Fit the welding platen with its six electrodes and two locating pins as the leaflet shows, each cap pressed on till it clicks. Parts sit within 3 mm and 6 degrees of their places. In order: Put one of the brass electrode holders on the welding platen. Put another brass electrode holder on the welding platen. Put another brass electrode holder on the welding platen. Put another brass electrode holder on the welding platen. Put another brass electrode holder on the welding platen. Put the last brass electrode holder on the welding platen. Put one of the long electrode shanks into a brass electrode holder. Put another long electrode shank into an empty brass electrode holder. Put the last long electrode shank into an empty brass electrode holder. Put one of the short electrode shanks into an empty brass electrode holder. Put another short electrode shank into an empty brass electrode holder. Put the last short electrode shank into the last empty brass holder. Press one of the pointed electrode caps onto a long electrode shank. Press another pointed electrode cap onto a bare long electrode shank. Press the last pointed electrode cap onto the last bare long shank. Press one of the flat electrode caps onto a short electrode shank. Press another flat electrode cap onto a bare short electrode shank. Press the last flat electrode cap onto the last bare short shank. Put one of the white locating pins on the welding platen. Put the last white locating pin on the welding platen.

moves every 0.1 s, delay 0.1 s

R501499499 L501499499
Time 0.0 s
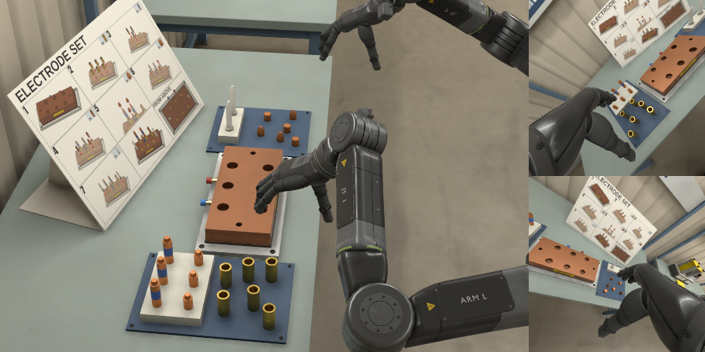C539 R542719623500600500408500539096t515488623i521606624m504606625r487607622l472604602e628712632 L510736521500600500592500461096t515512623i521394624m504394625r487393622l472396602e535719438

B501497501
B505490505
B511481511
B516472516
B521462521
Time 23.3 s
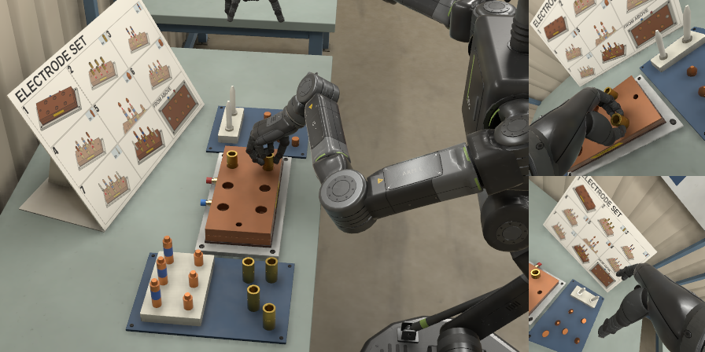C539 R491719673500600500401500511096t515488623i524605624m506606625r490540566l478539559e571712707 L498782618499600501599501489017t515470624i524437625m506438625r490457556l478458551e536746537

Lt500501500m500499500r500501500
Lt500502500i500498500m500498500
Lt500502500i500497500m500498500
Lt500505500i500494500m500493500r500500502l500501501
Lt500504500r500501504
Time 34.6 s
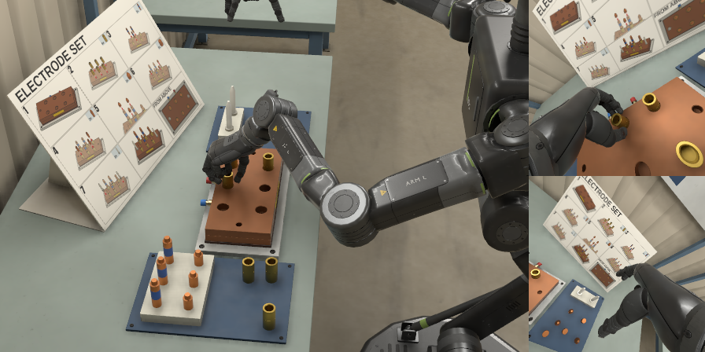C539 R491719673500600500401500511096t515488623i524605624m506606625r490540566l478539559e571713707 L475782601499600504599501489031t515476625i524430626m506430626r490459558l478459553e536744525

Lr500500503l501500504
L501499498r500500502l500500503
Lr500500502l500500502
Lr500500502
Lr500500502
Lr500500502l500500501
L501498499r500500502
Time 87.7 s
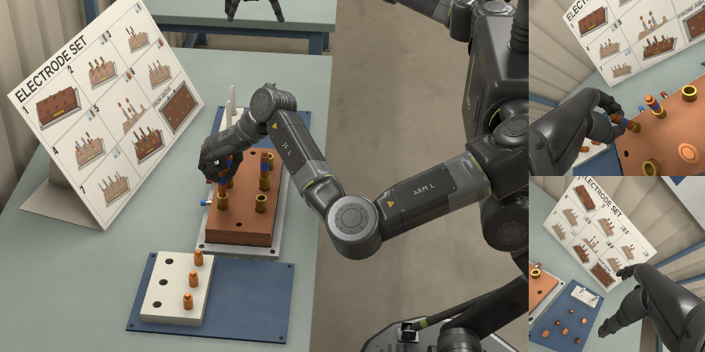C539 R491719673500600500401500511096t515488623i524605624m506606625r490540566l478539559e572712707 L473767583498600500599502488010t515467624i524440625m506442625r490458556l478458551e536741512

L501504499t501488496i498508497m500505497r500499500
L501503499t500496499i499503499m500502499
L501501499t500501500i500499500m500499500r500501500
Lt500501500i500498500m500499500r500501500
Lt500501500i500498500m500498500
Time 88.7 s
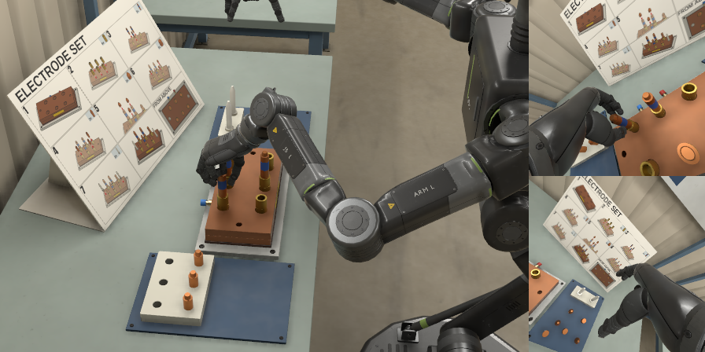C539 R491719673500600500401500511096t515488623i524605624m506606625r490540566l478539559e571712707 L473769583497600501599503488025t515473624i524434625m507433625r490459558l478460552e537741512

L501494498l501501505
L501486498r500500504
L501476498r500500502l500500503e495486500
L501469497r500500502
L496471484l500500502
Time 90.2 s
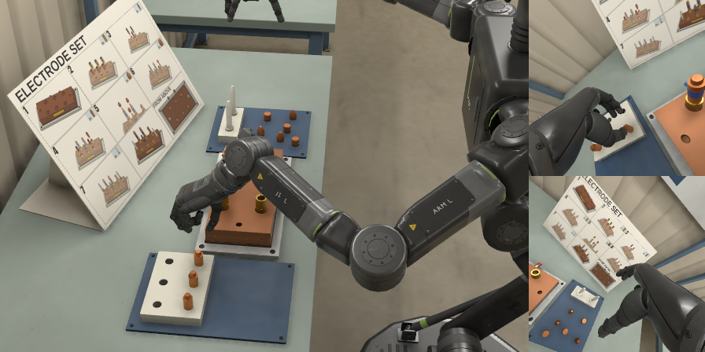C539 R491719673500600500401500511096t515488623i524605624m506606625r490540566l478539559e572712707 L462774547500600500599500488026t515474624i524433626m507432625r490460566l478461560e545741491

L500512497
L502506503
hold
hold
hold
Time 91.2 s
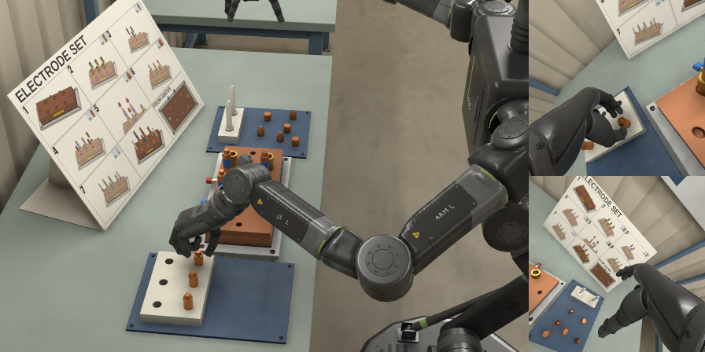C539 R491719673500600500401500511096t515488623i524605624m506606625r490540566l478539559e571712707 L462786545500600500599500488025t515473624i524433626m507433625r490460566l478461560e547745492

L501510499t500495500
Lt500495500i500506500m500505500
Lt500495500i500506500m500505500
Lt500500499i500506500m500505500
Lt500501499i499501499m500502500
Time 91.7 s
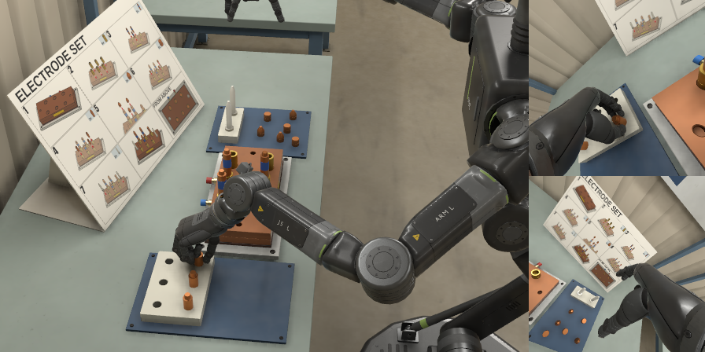C539 R491719673500600500401500511096t515488623i524605624m506606625r490540566l478539559e571712707 L462789545500600500599500489013t515469625i525441626m507440626r490460566l478461560e548746492

Lt501492498i499504498m500502499r500500499l500500499
Lt502484496i498506498m499504498r500500497l501500497
Lt502479494i498509497m499506497
Lt502482494m499507496r500500497l501499497
Li498511496r500500497l501499497
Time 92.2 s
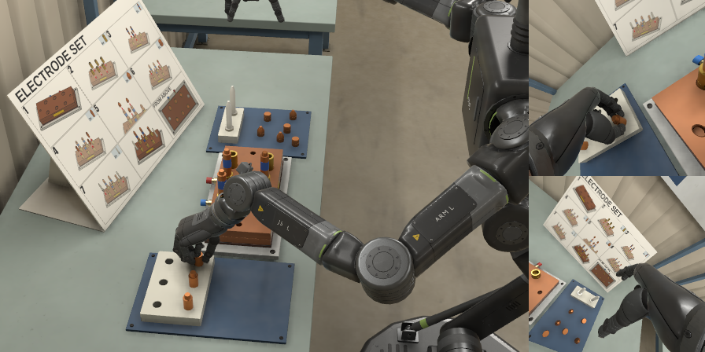C539 R491719673500600500401500511096t515488623i524605624m506606625r490540566l478539559e571712707 L462789545500600500599500488011t515466624i524441626m506440625r490460563l479461557e548746492

L500495499
L501488499m500507497r500500497l500500498
L501477500r500499497l500500498
L501467501
L502458505r500499497l500499498
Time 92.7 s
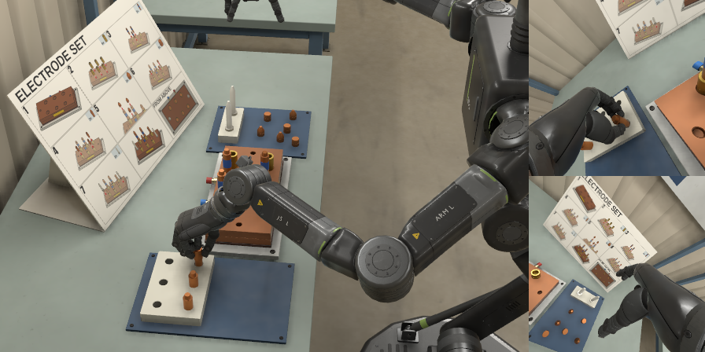C539 R491719673500600500401500511096t515488623i524605624m506606625r490540566l478539559e571712707 L462782545500600500599500489010t515466624i524441626m506441625r490459559l479460553e547744491

L504451513e488480505
L506450523501500500500e485479511
L508453532r500499499l500499499e483481518
L509459539e482484525
L510466544e482486530
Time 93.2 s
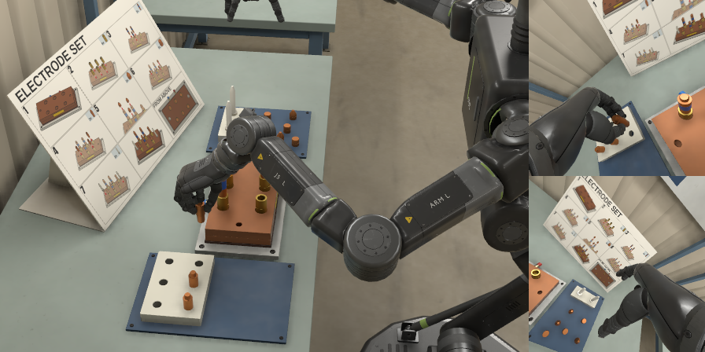C539 R491719673500600500401500511096t515488623i524605624m506606625r490540566l478539559e572712707 L465759558499600501599501489010t515466624i524441626m506441625r490458557l478459551e539734498

L511471547500500501500t501484495r499499499e483488533
L512476550e485489536
L513481552e487490538
L513485553
L513492553501500500500
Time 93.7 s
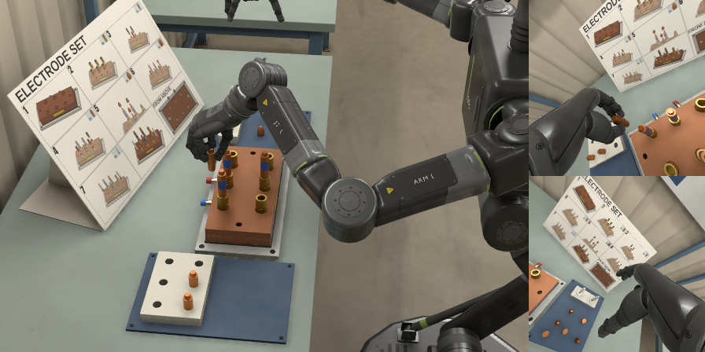C539 R491719673500600500401500511096t515488623i524605624m506606625r490540566l478539559e572712707 L470748584499600500599501489010t514466624i524441626m506441625r490457556l478458551e532729516

L513496554
L513503554501500501500
L513510553
L511520547e503505537
L510529539e504507531
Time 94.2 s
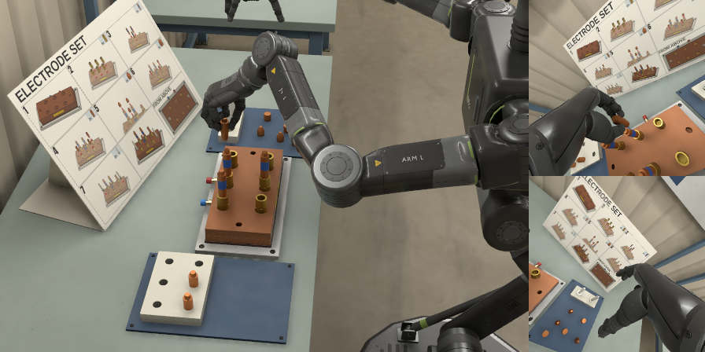C539 R491719673500600500401500511096t515488623i524605624m506606625r490540566l478539559e571712707 L476752611498600501599502489010t514467624i524441626m506441625r489457556l478458551e531729538

L508532529
L506531520
L504525511
L502517501
L500509496
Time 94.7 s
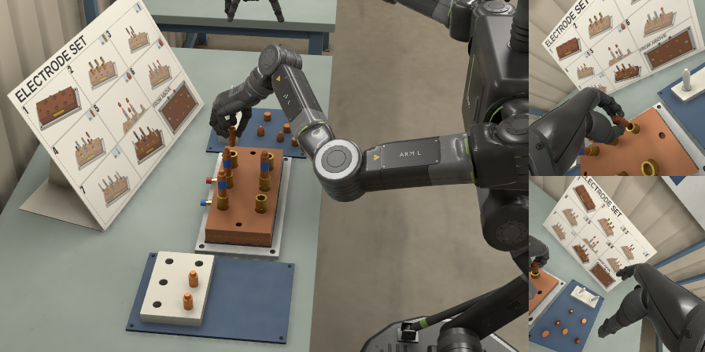C539 R491719673500600500401500511096t515488623i524605624m506606625r490540566l478539559e571712707 L478766621498600501599502489010t514467624i524441626m506441625r489457556l478458551e533735545

hold
L501499498
hold
hold
hold
hold
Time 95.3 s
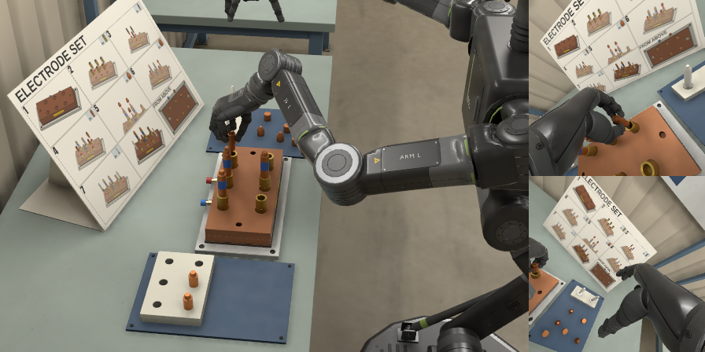C539 R491719673500600500401500511096t515488623i524605624m506606625r490540566l478539559e571712707 L478767620498600501599502489010t514467624i524441626m506441625r489457556l478458551e533735544

L501498498
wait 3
L501500499
L501502499
L501504499t503483494
L501504499
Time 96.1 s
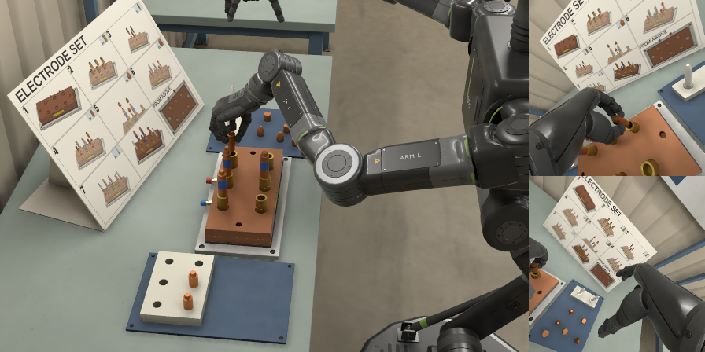C539 R491719673500600500401500511096t515488623i524605624m506606625r490540566l478539559e571712707 L478768620498600501599502489010t514467624i524441626m506441625r489457556l478458551e533736544

L501504499
L501504499
L501504499
L501504499
L501504499
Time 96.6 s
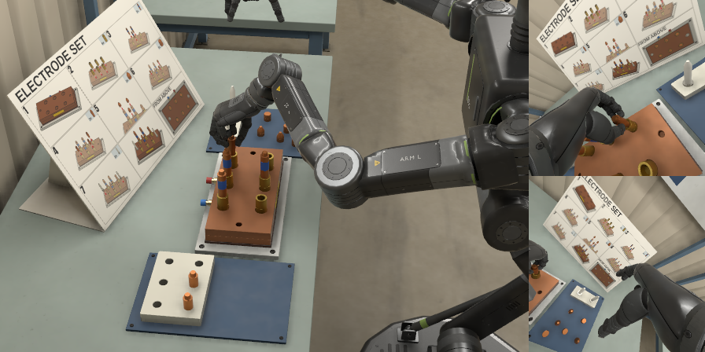C539 R491719673500600500401500511096t515488623i524605624m506606625r490540566l478539559e571712707 L478771620498600501599502489010t514466624i524441626m506441625r489457556l478458551e534738544

L501504499
L501504499
L501504499
L501504499t501490497i499507498m500504498
L501502499t500498500i500501500m500501500
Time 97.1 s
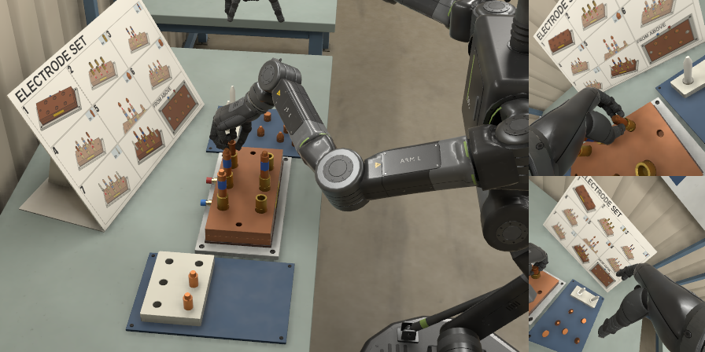C539 R491719673500600500401500511096t515488623i524605624m506606625r490540566l478539559e571712707 L478774620498600501599502489010t514466624i524441626m506441625r489457556l478458551e534739544

L501501498t500501500i500499500m500499500
Lt500501500i500498500m500499500
Lt500501500i500498500m500498500
Lt500502500i500497500m500497500
Lt501506500i499493500m500494500r500501502l500501501
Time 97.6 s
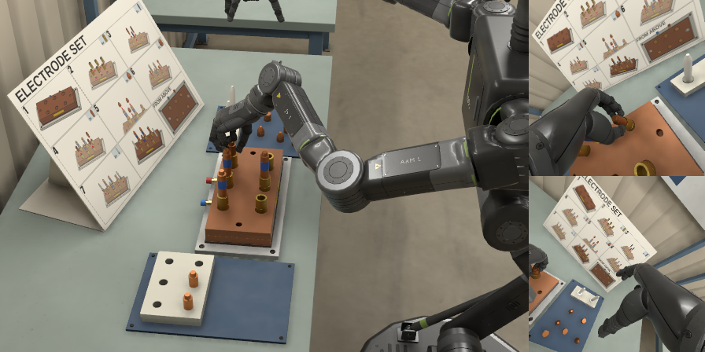C539 R491719673500600500401500511096t515488623i524605624m506606625r490540566l478539559e571712707 L478775620498600501599502489015t514469625i524439626m506438625r489457556l478458551e534739544

Lt501505500r500501504l501503503
Li500496499r501503505l501502505
L501497499r500501506
L501491499r500500504l500500502
L501483499r500499503l500500502
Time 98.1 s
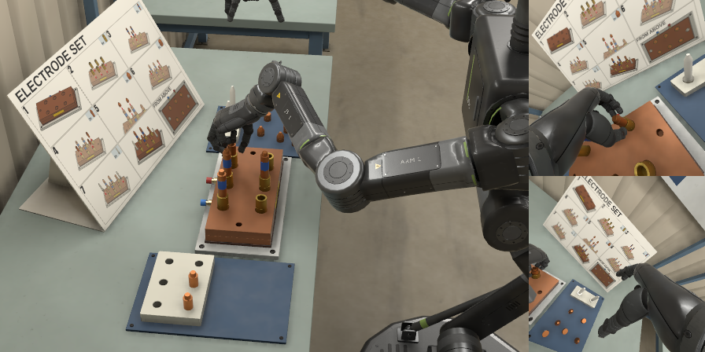C539 R491719673500600500401500511096t515488623i524605624m506606625r490540566l478539559e571712707 L478774620498600501599502489026t515474625i524433625m506433625r490460562l479461556e534739544

L501472499r500500502
L501464495r500500502
L498461482l500500502e492480489
L494463466500499499500r500500501
L491473453
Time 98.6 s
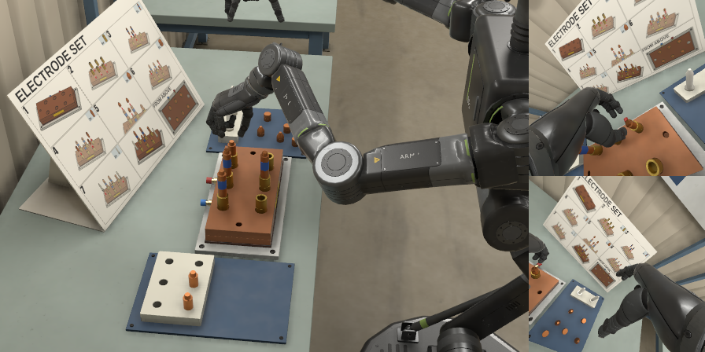C539 R491719673500600500401500511096t515488623i524605624m506606625r490540566l478539559e571712707 L477759616498600501599502489026t515474625i524432625m506433625r490459565l478461558e531731539

L490485446l501500501
L490495443
L490500442499500499500
L490504444e507503456
L489507443
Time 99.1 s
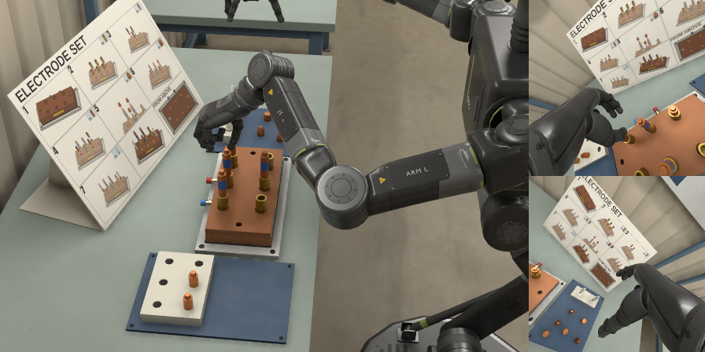C539 R491719673500600500401500511096t515488623i524605624m506606625r490540566l478539559e571712707 L472754588499600501599501489026t515474625i524432625m506433625r490460566l479461560e533733517

L490510444
L490512444
L490514444
L491516446
L490518446499500500500e517503468
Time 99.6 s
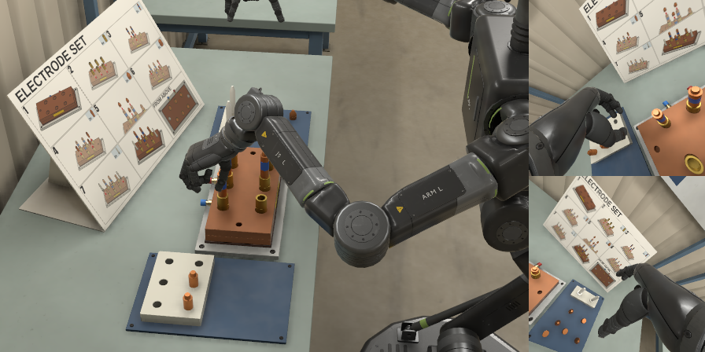C539 R491719673500600500401500511096t515488623i524605624m506606625r490540566l478539559e572712707 L466760560499600501599501489026t515474625i524432625m506433625r490460566l479461560e540736497

L490520448e517502471
L491523450
L493525454
L494524461500500500500
L495521469
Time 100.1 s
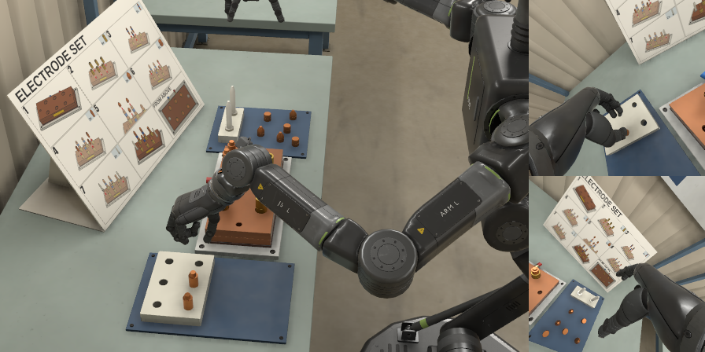C539 R491719673500600500401500511096t515488623i524605624m506606625r490540566l478539559e572712707 L462772535500600500599500489026t515474625i524432625m506433625r490460566l479461560e549738485

L497516484
L500511498
L502505504
hold
hold
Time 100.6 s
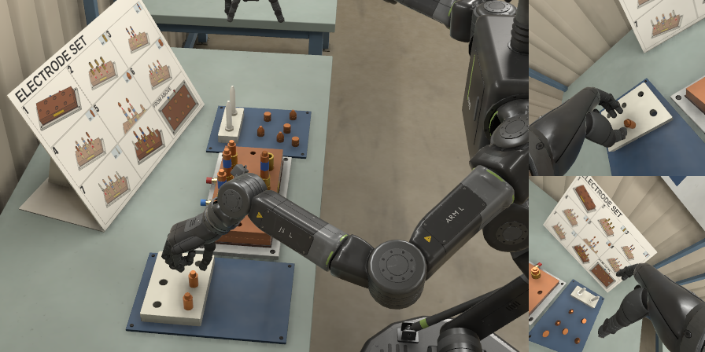C539 R491719673500600500401500511096t515488623i524605624m506606625r490540566l478539559e572712707 L460779530500600500599500489026t515474625i524432625m506433625r490460566l479461560e551740484

hold
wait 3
L501499501
hold
hold
hold
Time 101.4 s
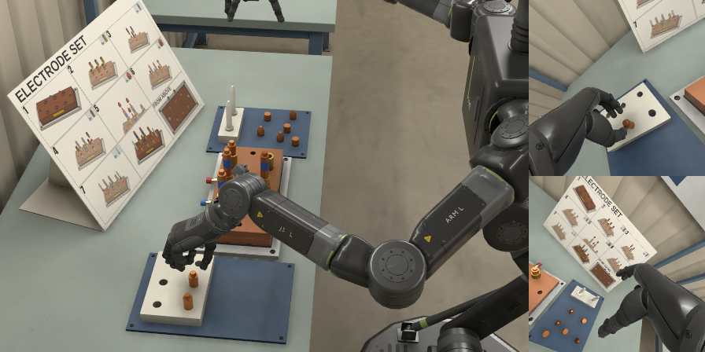C539 R491719673500600500401500511096t515488623i524605624m506606625r490540566l478539559e572712707 L461779530500600500599500489026t515474625i524432625m506433625r490460566l479461560e550740484

L501507500
L501516500
L501521500
L501518499t500497500i500502500m500502500
L501514499t500494500i500504500m500505500
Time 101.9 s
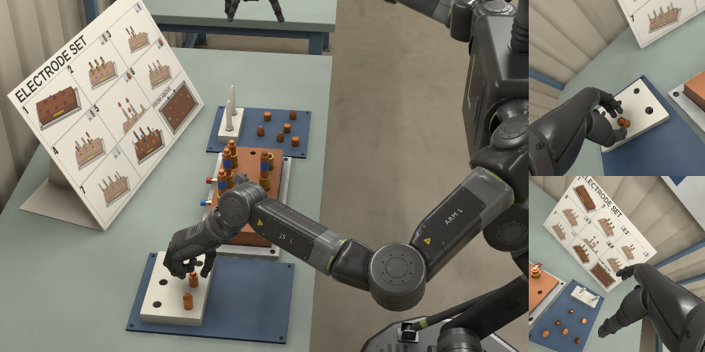C539 R491719673500600500401500511096t515488623i524605624m506606625r490540566l478539559e572712707 L461786530500600500599500489026t515474625i524433625m506433625r490460566l479461560e551743485

L501510499
Lt500495500i500504500m500505500
L501501500t500495500i500504500m500505500
Lt500500499i500504500m500505500
Lt500501500i499504500m500502500
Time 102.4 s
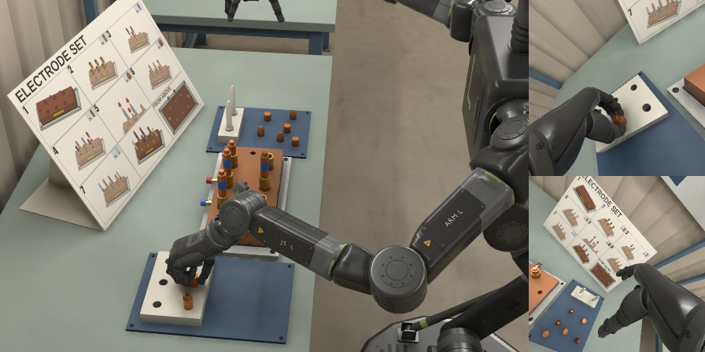C539 R491719673500600500401500511096t515488623i524605624m506606625r490540566l478539559e572712707 L461789530500600500599500489013t515468625i524439625m506440626r490460566l479461560e552744485

Lt500496499i499501500
Lt501488497i499502499m500503498r500500499l500500499
Lt502482495i499505498m500506497r500500497l500500497
Lt501486496i499505498l501500497
Lt501488496r500500497
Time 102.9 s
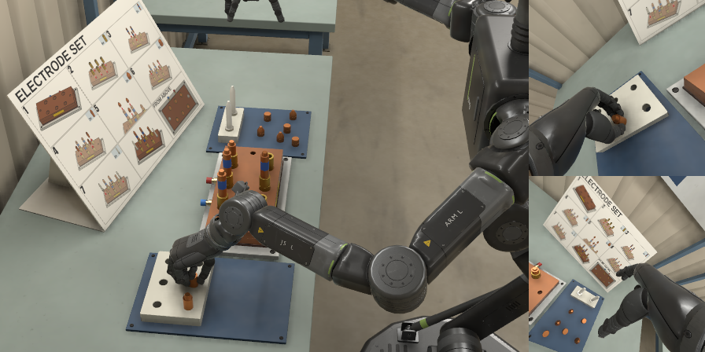C539 R491719673500600500401500511096t515488623i524605624m506606625r490540566l478539559e572712707 L461789530500600500599500489011t515466624i524439625m506440625r490460563l479461557e552744485

L500495500r500500497l501499497
L500487500
L501476500r500500497
L501465500t501488496i499506498r500500497l500500498
L505458508t501487496l500500498e493483498
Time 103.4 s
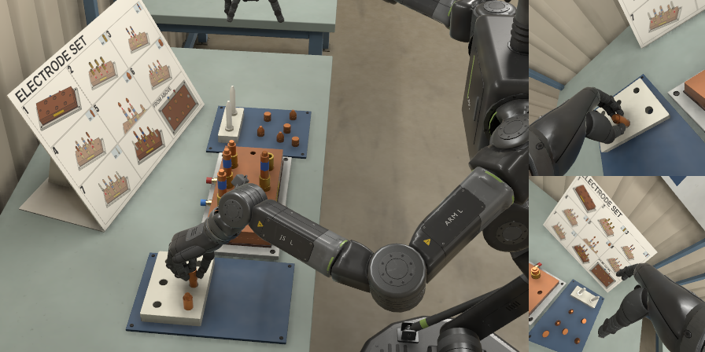C539 R491719673500600500401500511096t515488623i524605624m506606625r490540566l478539559e572712707 L461781530500600500599500489011t515466624i524439625m506440625r490460560l479460554e551742484

L510455522t501486496i499507498m500507497r500499497l500500498
L516458534t501484495i499508498m500508497l500499498
L519463542i499508497m500508496
L521468546501500500500r499499499
L522471548l500499500
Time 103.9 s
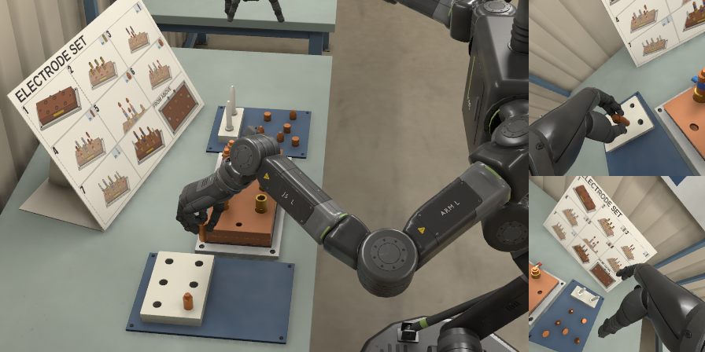C539 R491719673500600500401500511096t515488623i524605624m506606625r490540566l478539559e572712707 L468762547499600500599501489010t515465624i524439625m506440625r490459557l479459551e545736489

L523474548
L523476549r500498499e483491527
L523479549
L523480550500500501500
L524483551
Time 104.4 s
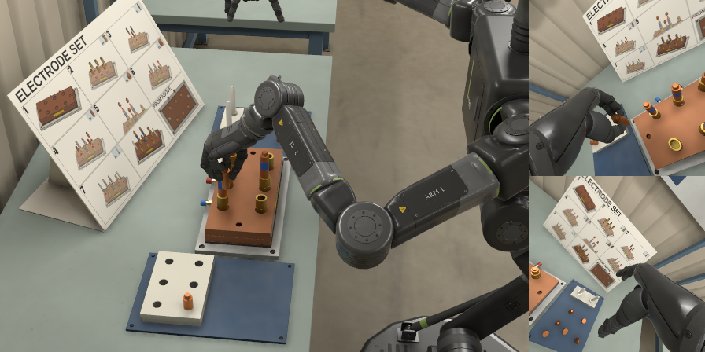C539 R491719673500600500401500511096t515488623i524605624m506606625r490540566l478539559e572712707 L479751572499600501599501489010t515465624i524439625m507440625r490457556l478458551e537733503

L524486551
L525490553501501500500
L524495552e491495542
L524501552e493495541
L524508550e494488537
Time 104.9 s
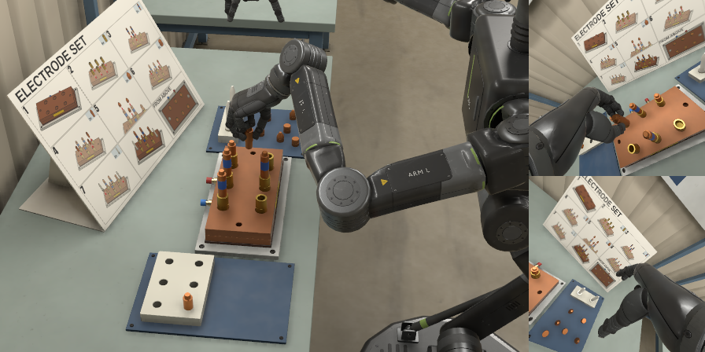C539 R491719673500600500401500511096t515488623i524605624m506606625r490540566l478539559e571712707 L490748599498600501599502489010t515465624i524439625m507440625r490457556l478458551e531730524

L523518546e496486530
L518529537e500497524
L514535527501500500500e503511520
L510534518e505517514
L506526509
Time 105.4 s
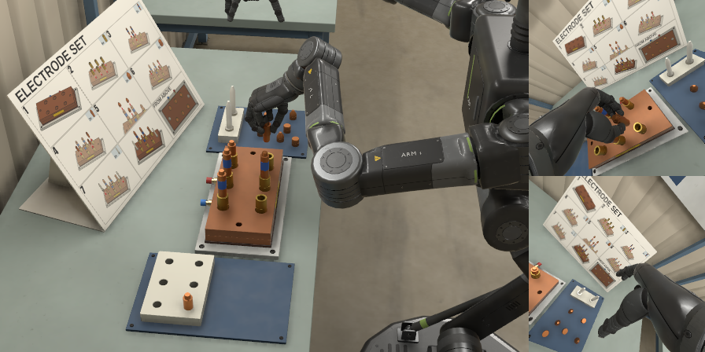C539 R491720673500600500401500511096t515488623i524605624m506606625r490540566l478539559e571712707 L499762618498600501599502489010t515465624i524439625m507440625r490457556l478458551e531731536

L502517500
L500509496
L500503496
hold
hold
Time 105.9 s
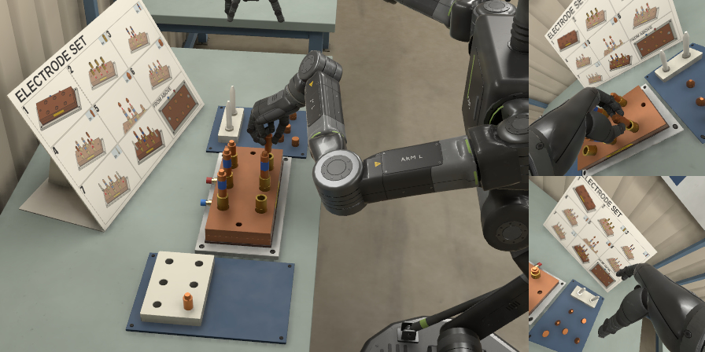C539 R491719673500600500401500511096t515488623i524605624m506606625r490540566l478539559e571712707 L499767618498600502599502489010t515465624i524439625m507440625r490457556l478458551e532734536

hold
hold
L500498498
hold
hold
L501499498
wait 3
L501500499499500500500
L502503499498500500500
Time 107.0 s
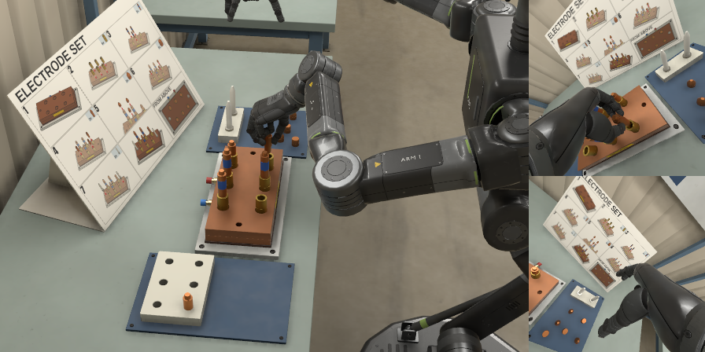C539 R491719673500600500401500511096t515488623i524605624m506606625r490540566l478539559e571712707 L499767618498600502599502489010t515465624i524439625m507440625r490457556l478458551e532734536

L502504499498500500500
L502504499
L501504499
L501504499
L501504498
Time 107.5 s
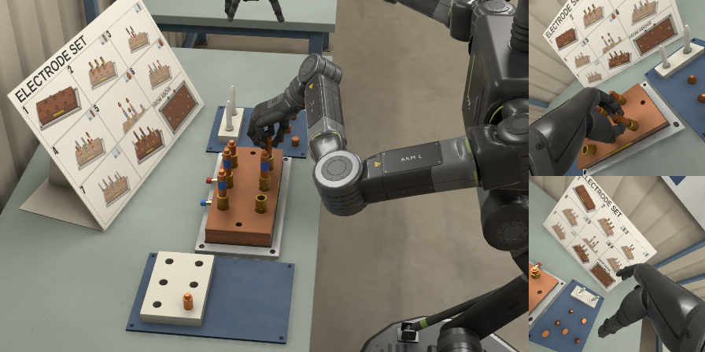C539 R491719673500600500401500511096t515488623i524605624m506606625r490540566l478539559e571712707 L499770617498600499599501489010t515465624i524439625m507440625r490457556l478458551e532735536

L501504498
L501505499
L501505499
L501504499
L501504499t500486495i499507498m499508497
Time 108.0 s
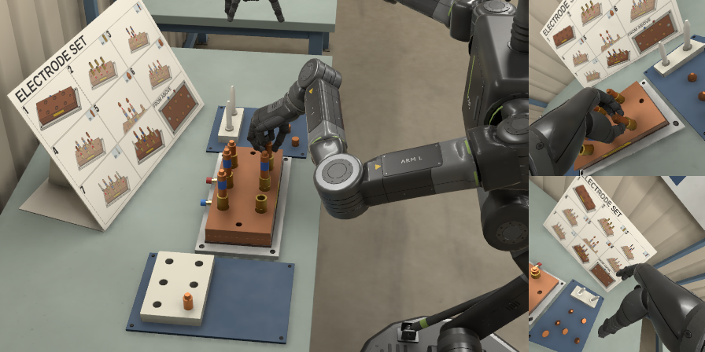C539 R491719673500600500401500511096t515488623i524605624m506606625r490540566l478539559e571712707 L499773617499600499599501489010t515465624i524439625m507440625r490457556l478458551e533737536

L501503499t500494498i499503499m500503499
L501502499t500501500i500499500m500499500
Li500499500
Lt500501500i500498500m500498500
Lt500502500i500498500m500498500
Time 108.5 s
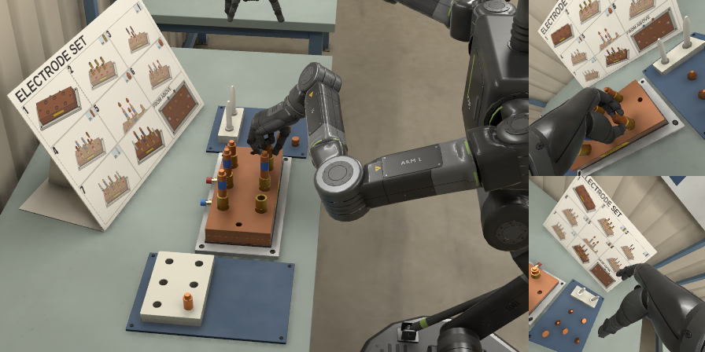C539 R491719673500600500401500511096t515488623i524605624m506606625r490540566l478539559e571712707 L499775617498600499599501489014t515467624i524437625m506439625r490457556l478458551e533737536

Lt500504500i500496500m500496500
Lt500506500i500495500m500495500r500502504l501502502
Li500497500r500501503l501503503
Lr500502507l500501504
L501496499r500500504l500501503
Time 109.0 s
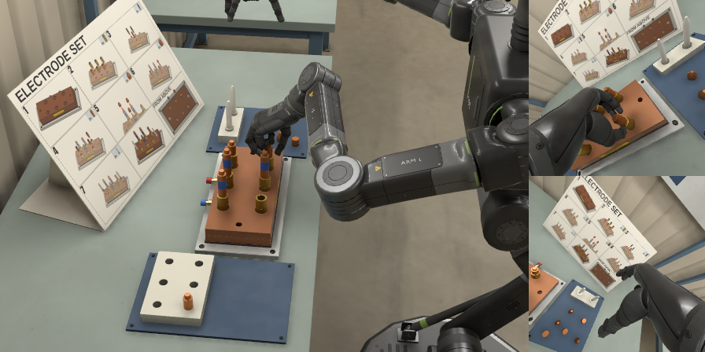C539 R491719673500600500401500511096t515488623i524605624m506606625r490540566l478539559e571712707 L499775617498600499599501489025t515473624i524432625m506433625r490458560l479461554e533737536

L501489499i499500500r500501503
L501479499r500500502l500500502
L501469498r500500502l500500502e495483503
L498464492r500500502e494480497
L493461479r500500502l501500502e494480485
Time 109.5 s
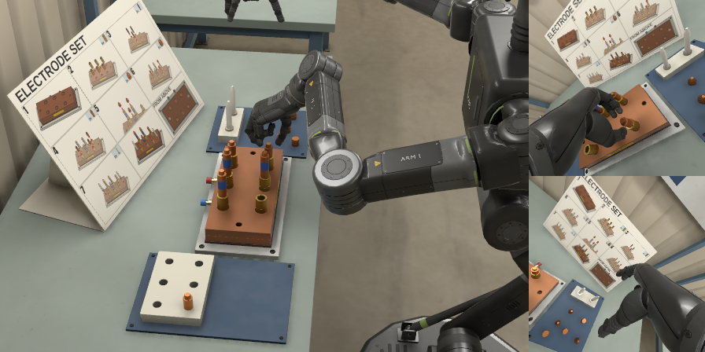C539 R491719673500600500401500511096t515488623i524605624m506606625r490540566l478539559e571712707 L499764617498600499599502489026t515474624i523432625m506433625r490459564l478461558e531731536

L487467464e495484473
L483477455r500501501l501500502e498490463
L481487450r500501501l500500501e502495459
L480493448e505498457
L481498448e508500457
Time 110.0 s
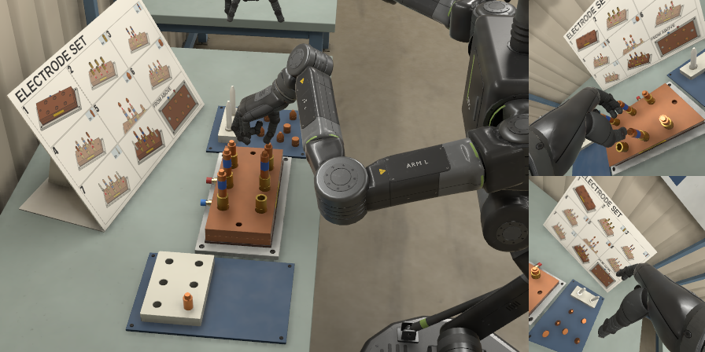C539 R491719673500600500401500511096t515488623i524605624m506606625r490540566l478539559e571712707 L490753595498600500599502489026t515474624i523432625m506433625r490460566l479461560e531727517

L481502448500500499500
L481503449
L481505448
L481506448
L481509448
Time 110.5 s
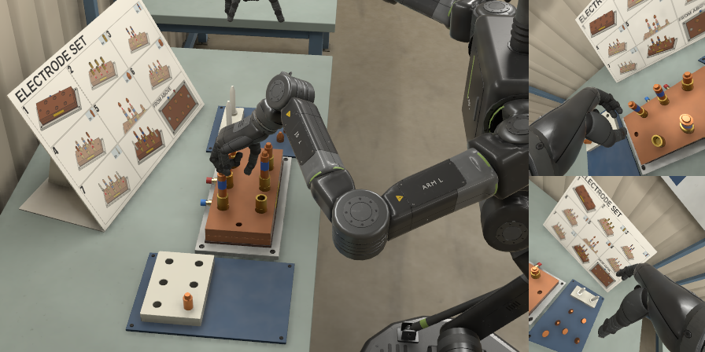C539 R491719673500600500401500511096t515488623i524605624m506606625r490540566l478539559e572712707 L480756569499600500599501489026t515474624i523432625m506433625r490460566l479461560e538728497

L481510449e517500469
L481511449e517499471
L481512450e517500474
L481514451
L481515451
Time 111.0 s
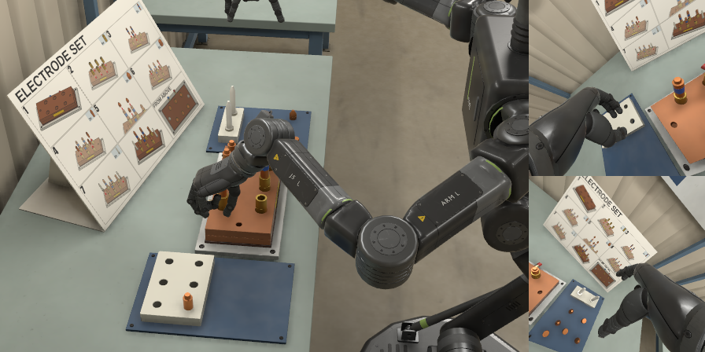C539 R491719673500600500401500511096t515488623i524605624m506606625r490540566l478539559e572712707 L470762543499600500599501489026t515474624i523432625m506433625r490460566l479461560e547729483

L482517451
L483518453500500500500
L484521455
L485521460
L487521465
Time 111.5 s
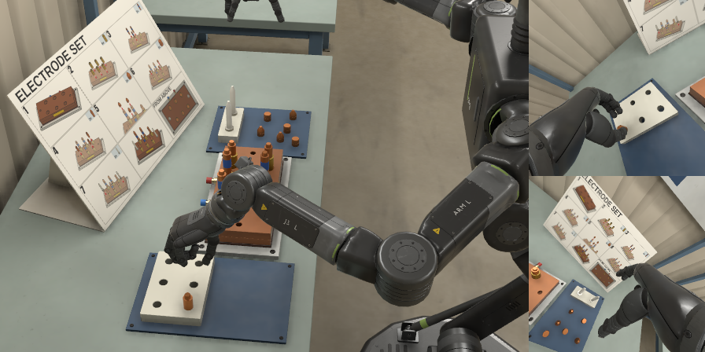C539 R491719673500600500401500511096t515488623i524605624m506606625r490540566l478539559e571712707 L461772520500600500599500489026t515474624i523432625m506433625r490460566l479461560e553731477

L492517477
L498513491
L501508501
L502503504
hold
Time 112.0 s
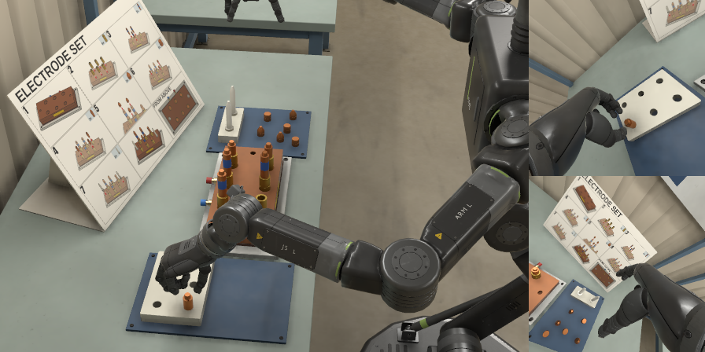C539 R491719673500600500401500511096t515488623i524605624m506606625r490540566l478539559e571712707 L459779514500600500599500489026t515474624i523432625m506433625r490460566l479461560e554733476

hold
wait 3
L501499501
L501499502
hold
hold
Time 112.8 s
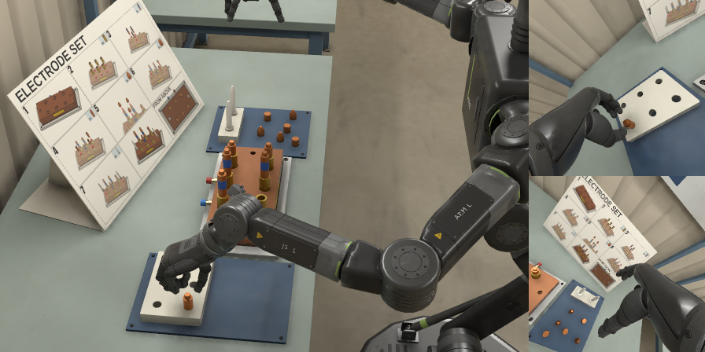C539 R491719673500600500401500511096t515488623i524605624m506606625r490540566l478539559e571712707 L459779515500600500599500489026t515474624i523432625m506433625r490460566l479461560e554733477

hold
L501507500e500500500
L502515500
L502520499
L501519500t500497500i500502500m500503500
